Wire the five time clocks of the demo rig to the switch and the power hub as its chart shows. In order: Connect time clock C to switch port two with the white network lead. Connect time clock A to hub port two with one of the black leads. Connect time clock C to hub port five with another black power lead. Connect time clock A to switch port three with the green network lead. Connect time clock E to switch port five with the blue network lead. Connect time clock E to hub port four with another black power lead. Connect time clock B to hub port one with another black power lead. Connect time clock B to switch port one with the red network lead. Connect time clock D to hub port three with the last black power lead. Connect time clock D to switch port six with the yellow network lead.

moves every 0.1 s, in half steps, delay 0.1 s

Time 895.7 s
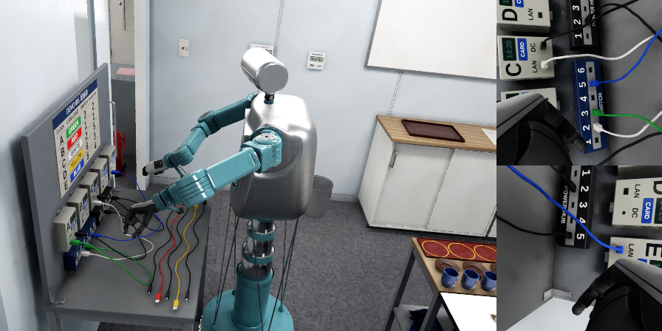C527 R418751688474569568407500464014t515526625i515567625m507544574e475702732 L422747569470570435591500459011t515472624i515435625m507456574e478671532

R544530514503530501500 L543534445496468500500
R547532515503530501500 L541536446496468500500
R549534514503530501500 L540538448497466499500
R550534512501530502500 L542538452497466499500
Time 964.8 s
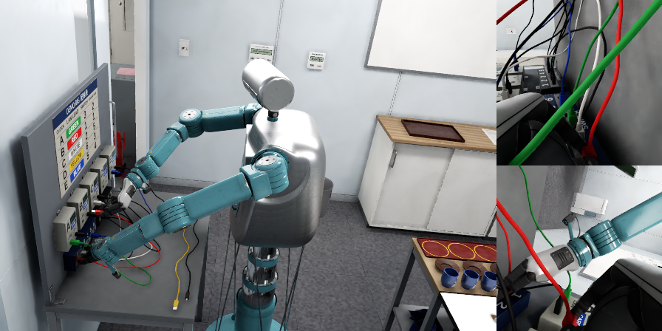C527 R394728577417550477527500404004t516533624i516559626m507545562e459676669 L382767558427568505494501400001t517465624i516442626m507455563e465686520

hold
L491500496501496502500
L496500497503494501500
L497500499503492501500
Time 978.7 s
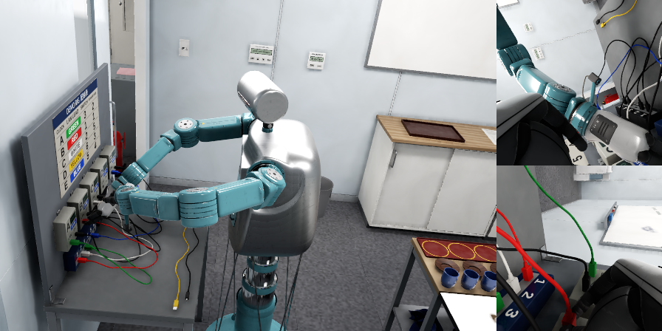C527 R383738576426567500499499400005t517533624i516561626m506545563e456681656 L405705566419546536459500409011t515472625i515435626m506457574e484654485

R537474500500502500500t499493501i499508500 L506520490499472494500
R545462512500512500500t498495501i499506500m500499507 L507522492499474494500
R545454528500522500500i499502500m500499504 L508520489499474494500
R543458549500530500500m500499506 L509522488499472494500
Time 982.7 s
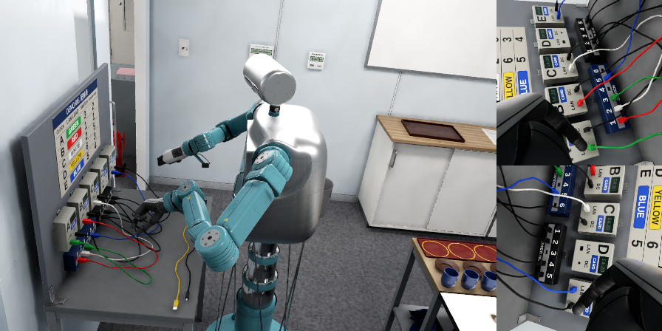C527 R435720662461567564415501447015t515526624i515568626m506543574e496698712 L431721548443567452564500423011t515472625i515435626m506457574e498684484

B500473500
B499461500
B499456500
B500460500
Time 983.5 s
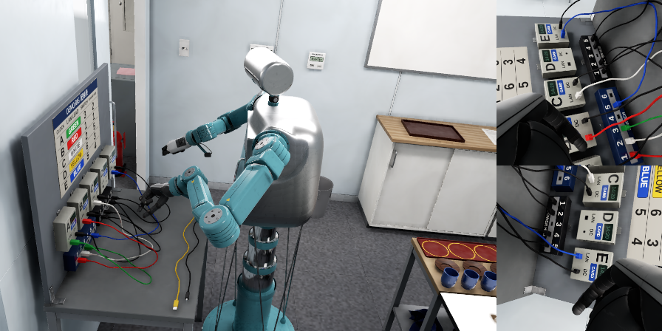C527 R435721686461567563415500447015t515526624i515568626m506543574e497698736 L431721572443567452564499423011t515472625i515435626m506457574e498684507

hold
hold
hold
hold
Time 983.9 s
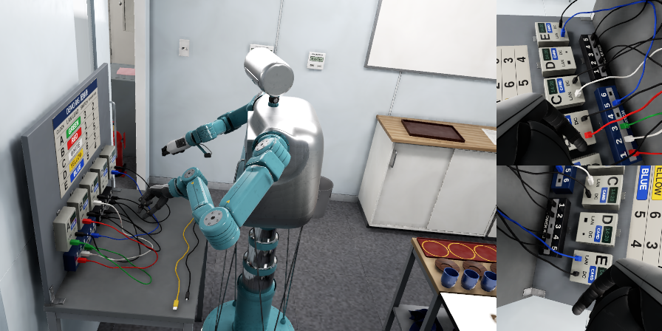C527 R435720685461567563415500447015t515526624i515568626m506543574e497698735 L431721570443567452564500423011t515472625i515435626m506457574e498684506

hold
hold
hold
R504502498 L503502501
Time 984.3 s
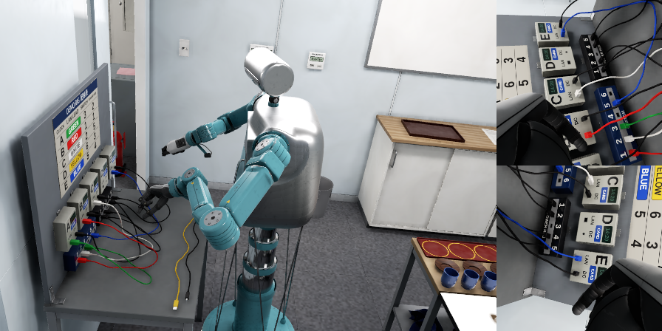C527 R435720685461567563415500447015t515526624i515568626m506543574e497698735 L431721570443567452564500423011t515472625i515435626m506457574e498684506

R516510491 L521514500500498500500
R531520485500502500500 L539528501500496500500
R548532487500508500500 L549538485500484500500
R558542493500516500500 L551544468500470500500
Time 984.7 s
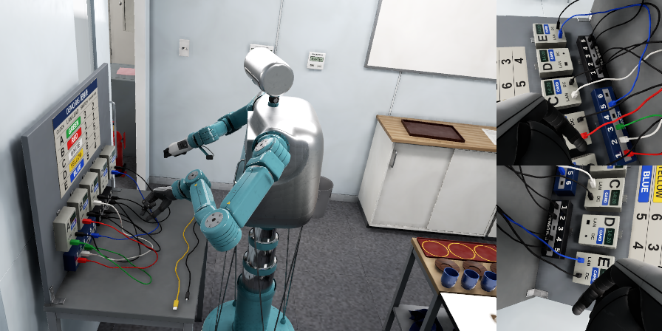C527 R439723683461567563415500447015t515526624i515568626m506543574e498700734 L435724570444567452565500424011t515472625i515435626m506457574e500686506

R562550496500522500500 L551548460500464500500
R564554499500526500500 L551548460500462500500
R564556499500526500500 L551550460500462500500
R559558500500524500500e549546469 L553554460498464501500
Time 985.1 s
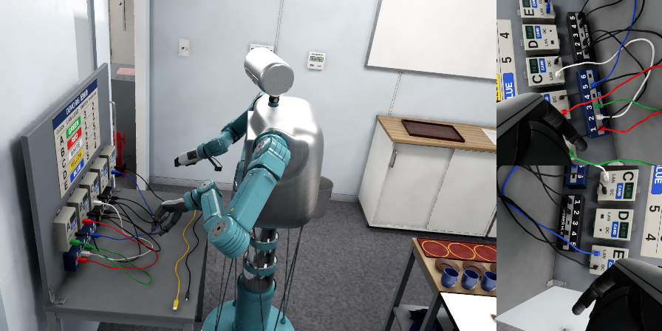C527 R452733682471567568408500461015t515526624i515568626m506543574e504708729 L446734562457567440581500442011t515472625i515435626m506457574e506692507

R556562502502524499500e567550468 L552556462498464501500
R553564505502524499500e578546467 L552558462499464498500
R548568508500524500500e580538467 L550560461499462498500
R542570511500524500500e578530468 L548562462500462500500
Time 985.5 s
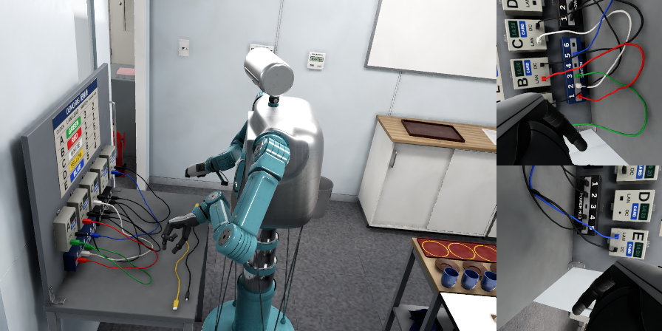C527 R465746683484567572402500478015t515526624i515568626m506543574e517718723 L458745553474567430594500465011t515472625i515435626m506457574e511699509

R536568512500522500500e574524469 L545562466500464500500
R532564512501520502500e569518467 L544562467500464500500
R526556511501516502500e558514468 L540558469500466500500
R520548507500512500500e546510472 L537552475500472500500
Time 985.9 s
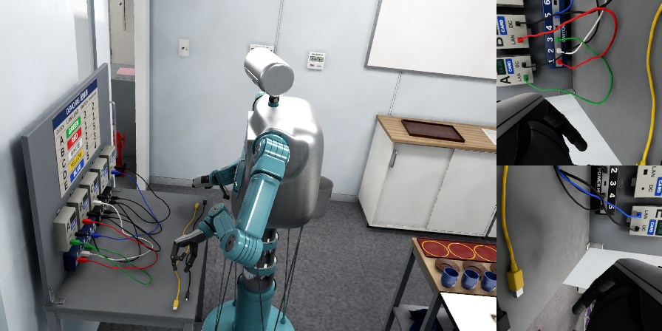C527 R473760685496567574400500495015t515526624i515568626m506543574e533724716 L469759546494567426600500492011t515472625i515435626m506457574e517704512

R511540503e535506476 L525546487500484500500
R506532499e521504484 L511538496500494500500
R502518499 L504522500
R500506500 L502508499
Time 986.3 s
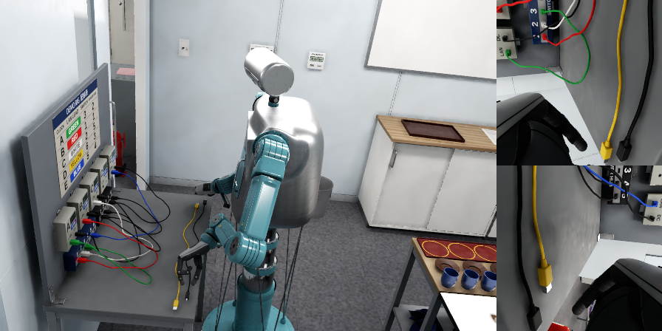C527 R476769686500567575400500500015t515526624i515568626m506543574e540725711 L475769542504567426600500506011t515472625i515435626m506457574e520708515

L500502500
hold
R500504500 L500504500
R504522503500502500500 L501522502499506498500
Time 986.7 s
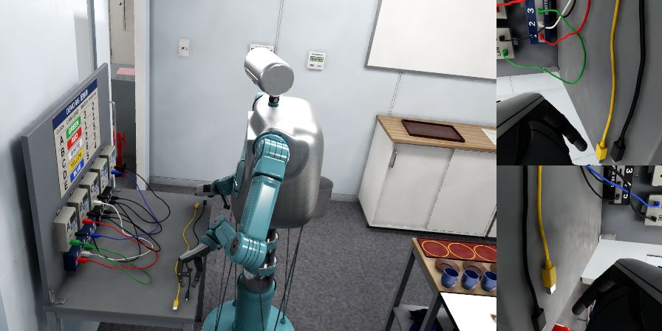C527 R476770686500567574400500500015t515526624i515568626m506543574e540725711 L475770542504567426600500506011t515472625i515435626m506457574e520709516

R506540503498504501500 L503540501499510498500
R505544504 L503542501500508500500e498506505
R501536502 L500536500
R500524500500500500500 L498524501
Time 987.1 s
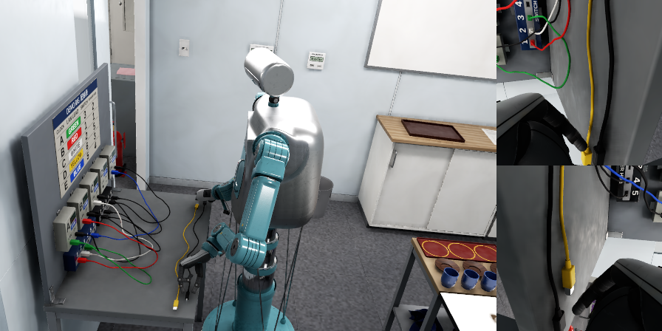C527 R477778687501567574400500502015t515526624i515568626m506543574e541726709 L475778542501567425600500501011t515472625i515435626m506457574e520710517

R499514498 L500516500
R500508500
hold
R500502500
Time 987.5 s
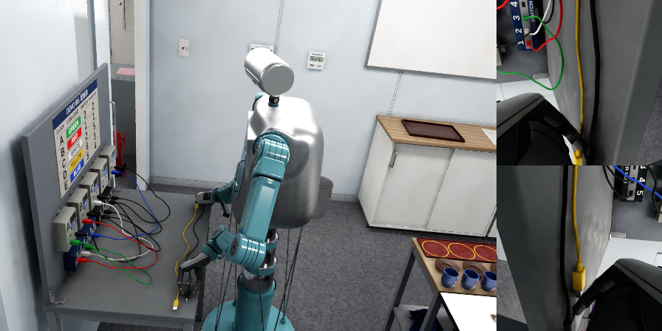C527 R477780687501567574400500502015t514526624i515568626m506543574e541726708 L475780542501567425600500501011t515472624i515435626m506457574e520711518

Ri500499499 Li500500499
Rt501503500i500495500 Lt500497500i500504500
Rt501505500i501494500 L500502500t500495500i500506500
Lt501495500
Rt501505500i501493500 Lt501495500i501507500
Rt501504500i501493500 Lt500495500i501508499
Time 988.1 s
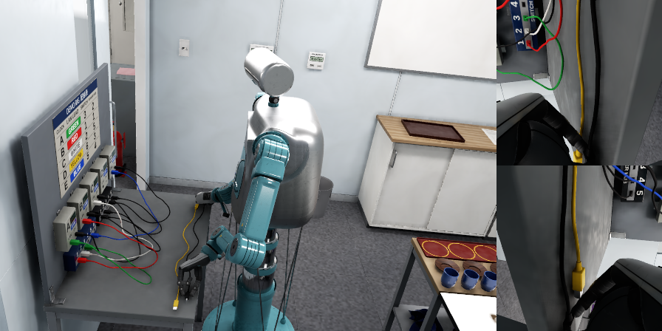C527 R477780687501567574400499502010t514529624i515564626m506543574e541726708 L475780542501567425600500501005t515468625i515438626m506457574e520711518

Rt501505500i501492499 Lt500495500i501509499
R503504501t500505500i501491499 L503504501t500499500i501507499
Rt500503499i501493498 Lt501493497i502511496m500500499
Rt501509497i502487496m500500498 Lt502486495i503516494m500500497
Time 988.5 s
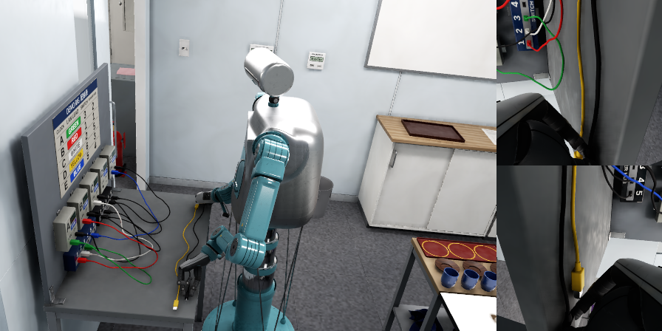C527 R477780687501567574400499502004t515533625i515560627m506543574e541726708 L475780542500567425600501501001t515465625i515441627m506457574e520711518

Rt502516494i503481492m500500497 Lt502482493i503520492
Rt502517494i503480492m500500497 Lm500500497
Rt502517494i504480492m500500497 Lm500500497
Rm500500497 Li504520492m500500497
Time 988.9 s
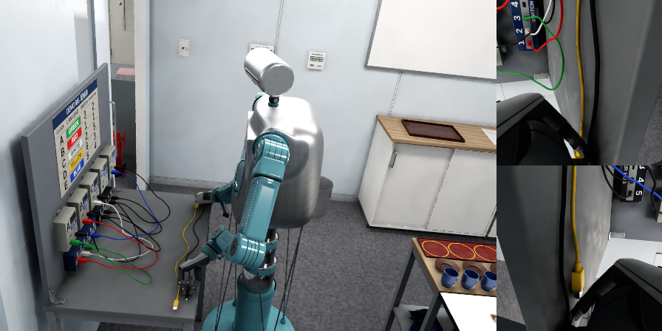C527 R477780687501567574400499502003t515534624i515559626m506544572e541726708 L475780542500567425600501501000t515463624i516442626m506456571e520711518

R503506501m500500497 L502504499m500500497
Rm500500497
R504508498 Lm500500497
Rm500500497
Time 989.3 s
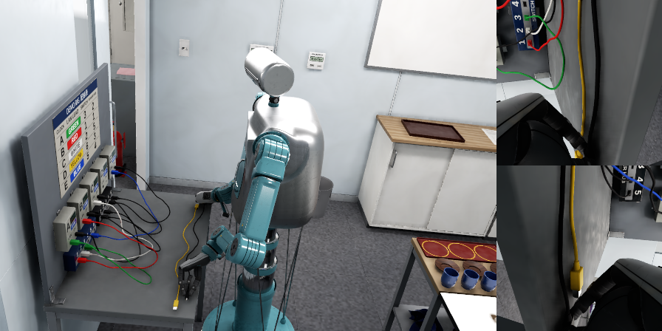C527 R477780687500567574400498502002t515534624i517559626m506544568e541726708 L475780542500566425600501501000t515463624i517442626m506456568e520711518

Lm500500497
R504506498t503517494m500500497 L504506503
R504498498 L504498503
R504488498 L503488501t503484494m500499498
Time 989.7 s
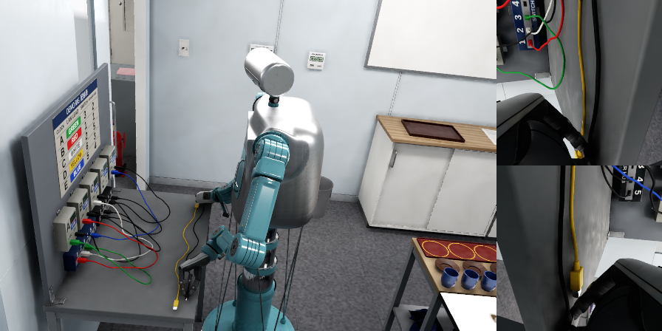C527 R477780687501567574400499502002t515534624i518559626m506544564e541726708 L475780542500566425600501501000t515463624i518442626m506456564e520711518

R502474499m500501499 L500474500
R500468500t503512497i500485495 L500466500t503489497i500515495
R500478500t503507498i499489497m500501499 L500476500t502493498i499510496
Rt502508498
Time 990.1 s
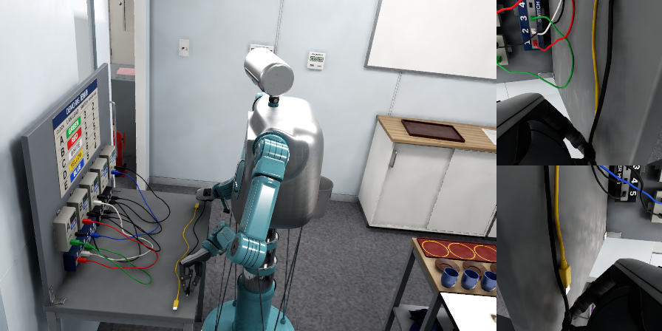C527 R477775687501567574400500502004t516533624i517559626m506545563e541726709 L476775542501567426600500501000t515464624i517443626m506455563e520709516

Ri500490497 Lt502492498
Li501509497
R496498500500498500500 L498498501
R475488491500490500500 L488480502
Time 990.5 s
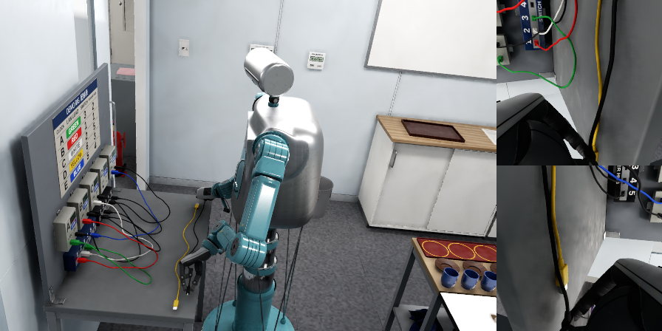C527 R477774687501567574400500501004t516532625i516559626m506545562e541726710 L475774542501567425600500501001t516465625i516443626m506455563e520709516

R451478481500480500500e466498509 L476458506502502499500
R432470471500470500500 L459446516502510499500
R422464465500464500500 L446442527502518499500
R419462460500462500500 L440446540504526500500
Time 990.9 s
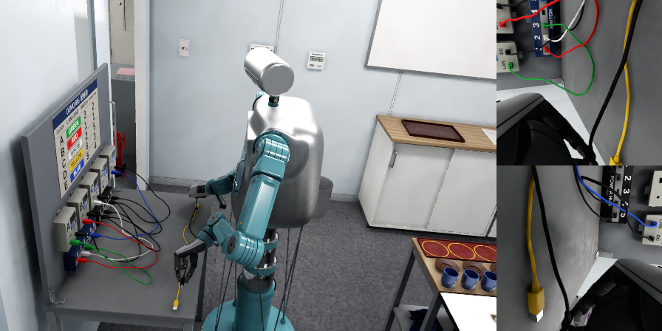C527 R465769682489567573401500485004t516532625i516559626m506545562e535725711 L469765545497567426600500496001t516465625i516443626m506455563e517707514

R421462459500460500500t501511497i502489496 L436452546506530499500e463482495
R424462457500460500500t500512497i502488496 L436456549506532499500e461482499
R428464455500460500500t500514496i502486495 L436458553506534499500e462484501
R429464454498460501500t501516495i503485495 L436460558506534499500e462486505
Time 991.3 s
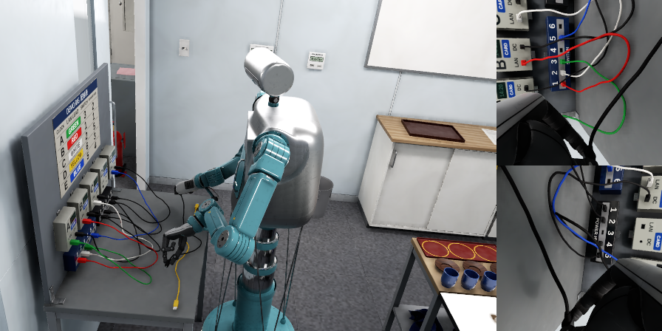C527 R448761673468567568410500457004t516533625i516558626m506545562e525724713 L455755555482570431597499474001t516465625i516443626m506455563e510703514

R434464454498460501500t502517494i503483494 L436464558506532499500
R437466452498462501500t502519494i503481493 L437468560506532499500
R440468453500462500500 L437472560505534497500t501490497i502510497
R444468451499460498500 L437474564505534497500t501488496i502511496
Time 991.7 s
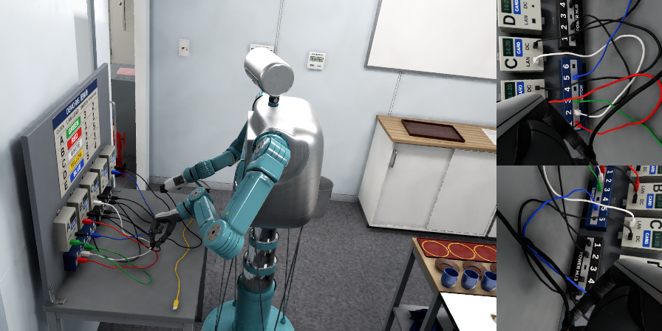C527 R433754662450567555425500433003t516533624i516558626m506545562e513721714 L440748568467573440587499451001t516465625i516443626m506455563e502701516

R447468454499460498500t501517494e441470514 L440476565507534496500t501486496i502513496
R450468454498460501500 L442478566507534496500t501485495i502515495
R454468454498460501500 L444478565505534497500t501483494i502517494
R459470454499460498500 L449478565505534497500t501482494i503519493
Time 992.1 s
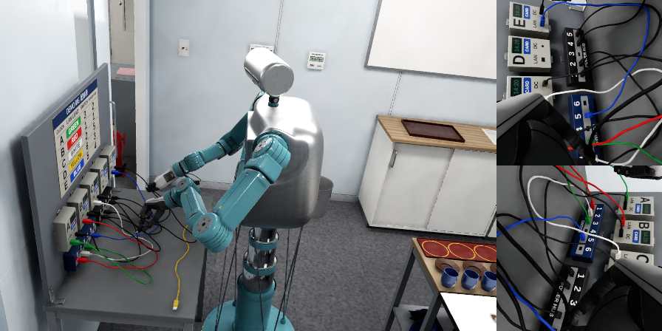C527 R420746650435567536451500413003t516533624i516558626m506545562e499714716 L426742584455577454570499429000t516464624i516443626m507455563e491698521

R461468458500462500500 L452478563504534495500e457476521
R457466464500466500500 L455478563504534495500e457472521
R451462472499472498500 L458478562506532494500
R440456490499482498500 L462480560506532494500
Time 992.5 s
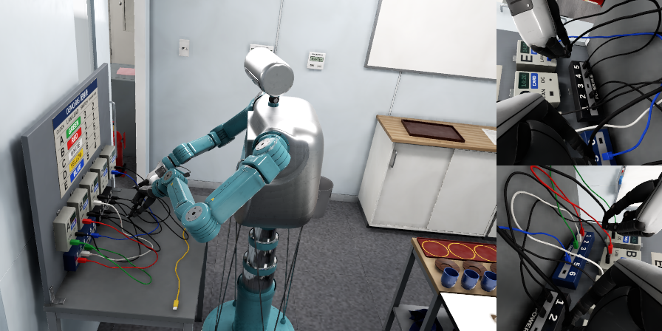C527 R412740642428566521472501404003t515533624i516558626m506545562e490708717 L417738597448579467553499415000t515464625i516443626m507455563e484694525

R433458507 L464480559503534494500
R450506509t502515495i503484494 L467478557502534495500
R471562505t501513496i502485495 L470478553502534495500
R482590501t502516495i503483494 L473480551503534494500
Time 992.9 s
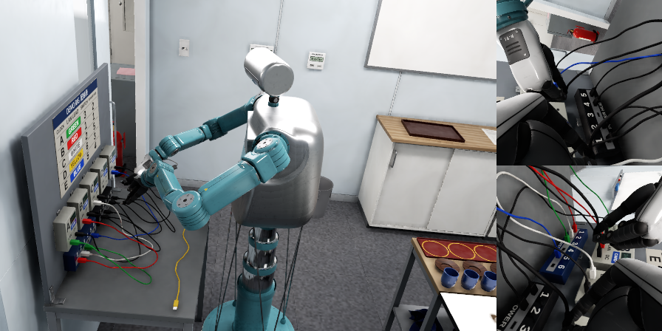C527 R400740643428567517477500403004t515533624i516558626m506545562e482701715 L408733611446582483528499404000t515464625i516443626m507455563e473686533

R484590500498498501500t501518494i503482493 L473480551503534494500
R484580500498494501500t502518494i504481493 L474482548502534495500
R485568501500490500500 L475484546502534495500
R482552501500486500500 L477488542501534493500
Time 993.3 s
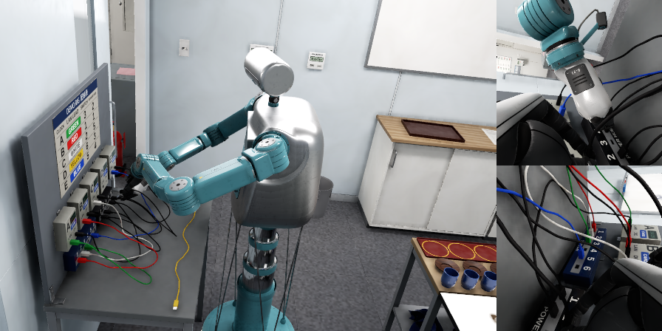C527 R396755642427567514480500402003t515533624i518558626m506545562e483704710 L403730621446584496506499400000t515464625i516443626m507455563e468681538

R480542502500484500500 L479492541501532493500t502484494i503517493
R479534503500484500500 L479500541499532494500t502483493i503519492
R478528501500484500500t504516495i499484494 L480508538500532496500
R476522502500486500500t505517494i499482493 L476512531500526496500i503518493
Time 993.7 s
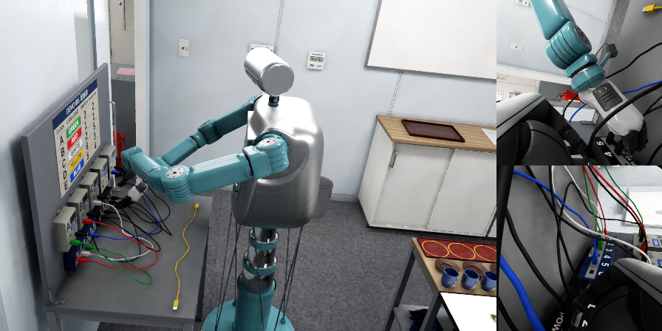C527 R391765642426567505493500400003t514533624i519558627m506545562e475697705 L398729631452587510480500402000t515464624i516443626m507455563e462678553

R475514505500488500500t505516495i499484494 L471512523501516497500
R482504505t504518494i501482493 L480508513
R493500504
Rt502516495i503484494 Lt502485495i503516494
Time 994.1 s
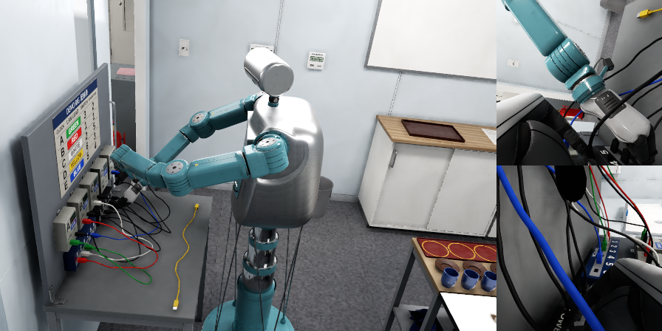C527 R387766643425566501499499400004t517533625i516558626m506545562e469690700 L394731635454588514473501404000t515464624i516443626m507455563e462678561

Rt501510497i502489496 Lt501490497i502510496
Rt501509497i502491497 Lt501492498i501509498
Ri501491497 Li501509497
hold
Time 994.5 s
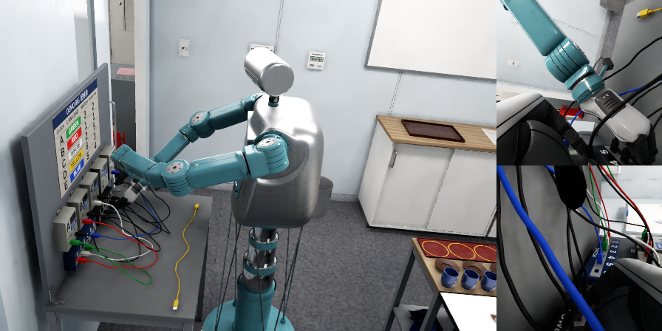C527 R388766643425567501499500400004t517533624i516559626m506545562e468689700 L394731635454588513473500404001t515465624i516442626m507455563e462678561

L499500498t501491497
hold
hold
hold
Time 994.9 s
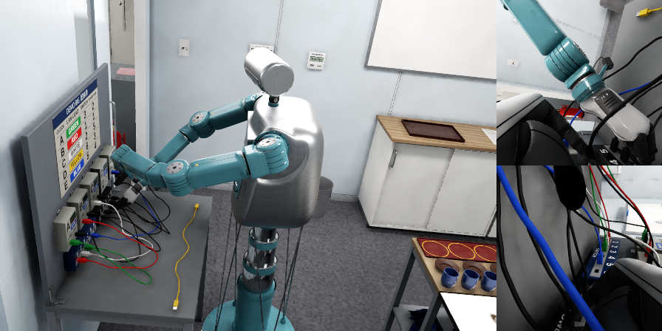C527 R388766643425567501499500400004t517533624i516559626m506545562e468689700 L394731635453588513473500404001t515465624i516443626m507455563e462678561

hold
L500500500500502500500
Rt500509497
R499500498502496499500
R497500499503492496500
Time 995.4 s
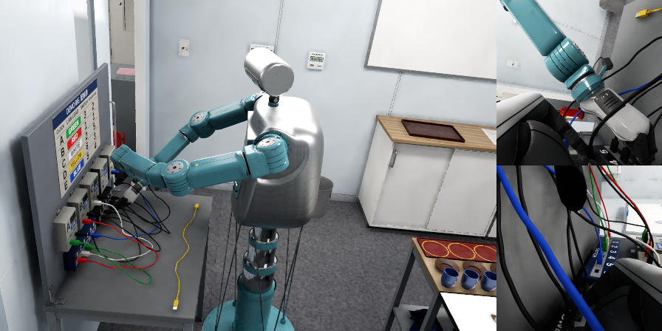C527 R388766643426567501499500400004t517533624i516559626m506545562e468689700 L394731635454588514472500404001t515465624i516443626m507455563e462679562

R496498500503490496500
R494498501504490498500
R494498501504494498500
R494498501
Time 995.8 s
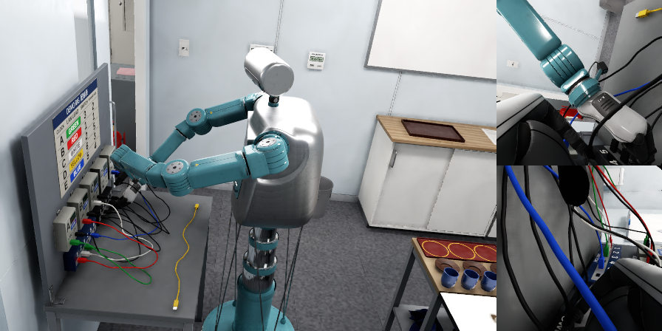C527 R387766643427568497506502400004t516533624i516559626m506545562e465684695 L394731635454588514472500404001t515465624i516443626m507455563e462679562

R495500498
R493500499500498500500e501506490
R494500501500496500500e501508490
R492500502500496500500t499509498e500506488
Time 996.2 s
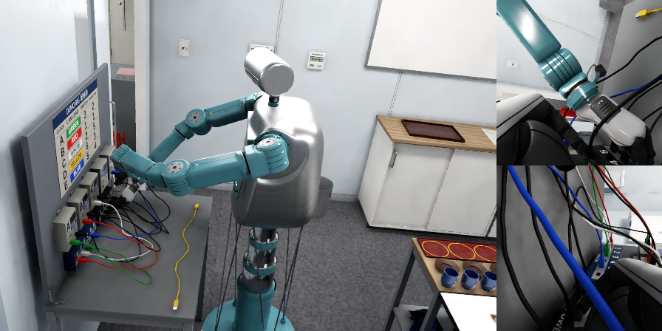C527 R386766643427569496507502400004t517533624i516559626m506545562e465684693 L394731634454588514472500404001t515465624i516443626m507455563e462679562

Rt499511497i502488496
Rt499513497i502487496
R495500503t499515496i502485495
Rt499516495i503484494
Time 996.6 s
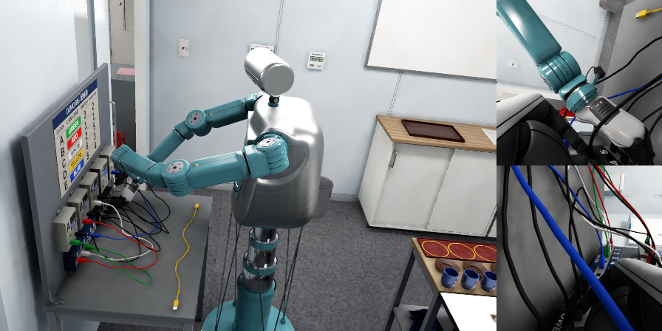C527 R385766642427569495509502400004t517533624i516559626m506545562e465685691 L394731635454588514472500404001t515465624i516443626m507455563e462679562

Rt499518494i503481493
hold
hold
hold
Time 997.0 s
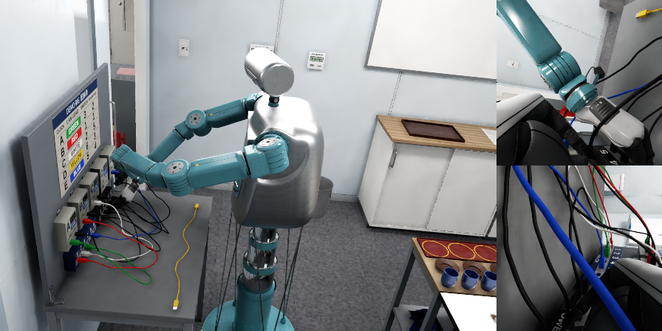C527 R385766643427569495509502400003t516533624i516558626m506545562e465685691 L394731635454587514472500404001t515465624i516443626m507455563e462679562

R492500502507494501500t500522492i504477491
R488500502513488502500t502533485i507466483m500500501
R485498501512488500500t503537481i508462478
R483496502507492501500
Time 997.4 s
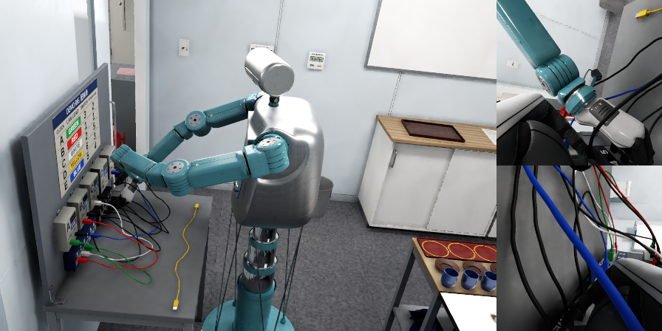C527 R385767643428569495514508401003t517534624i517558626m506545563e465684689 L394731635454587514472500404001t515465624i516443626m507455563e462679562

R481496503
R481496506t500536482m500500499
R483494507t501535482i508462477e507512496
R481494508e505510497
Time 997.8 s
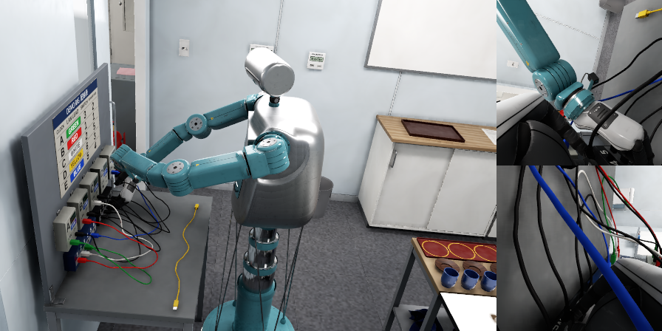C527 R384767642428569494518509402002t520535624i516558626m507545563e465686684 L395731634453587514472500404001t515465624i516443626m507455563e462679562

R481498506e508516486
R481500503502502504500e512522475
R486502503e518528467
R488502507e522534461
